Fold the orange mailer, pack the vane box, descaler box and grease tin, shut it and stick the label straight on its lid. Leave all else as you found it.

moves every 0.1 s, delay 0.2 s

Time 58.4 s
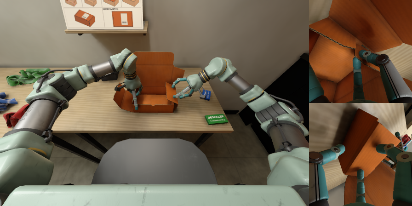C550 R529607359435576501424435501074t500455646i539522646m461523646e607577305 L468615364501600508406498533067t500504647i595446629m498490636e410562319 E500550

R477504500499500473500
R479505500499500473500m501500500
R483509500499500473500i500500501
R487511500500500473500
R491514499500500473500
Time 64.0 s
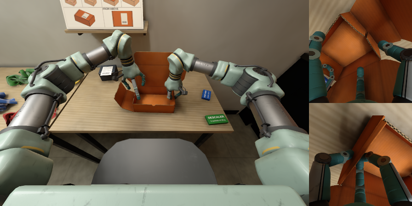C550 R524615359499600500400499502006t500477643i505501642m496500642e584557321 L473600362519598494405520522104t500549646i572459646m459476647e410558319 E500550

L516496493498488479500
L516496493498488479500i499501500
L514497493498489481500i497502500
Li496503500
L505498497500496493500i495503500
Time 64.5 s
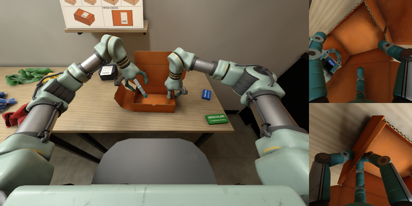C550 R524614359499600500400499502006t500477643i505501642m496500642e584557321 L480598360546589497411546506103t500549646i570459647m459476647e406571315 E500550

Li495503500
Li494503500
Li494503500
Li494503500
Li495503500
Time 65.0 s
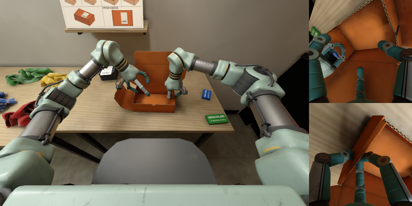C550 R524614359499600500400499502006t500477643i505501642m496500642e584557321 L482598359553585499415553502096t500549646i562464647m459476647e405575314 E500550

Li494503500
L500498498i494503500
Li494504500
Li494504500
Li494504500
